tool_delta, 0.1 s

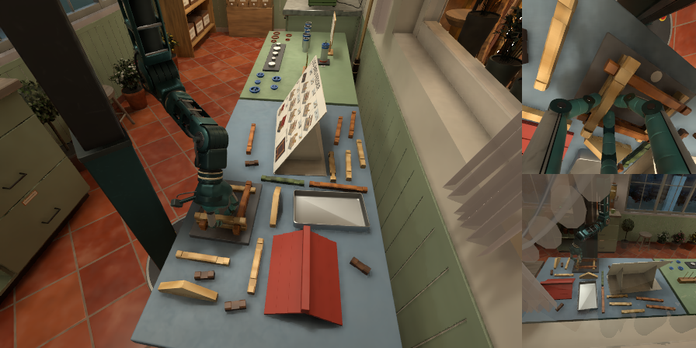R -133 604 430, 2 99 10, 16 -11 98, 21, tips 0 -22 153, 15 8 152, -15 9 152. Base. Camera 666, -2 71 70, 100 3 0

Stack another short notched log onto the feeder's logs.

R500499500501501499485t500506498i498497498m503497499 B500500500
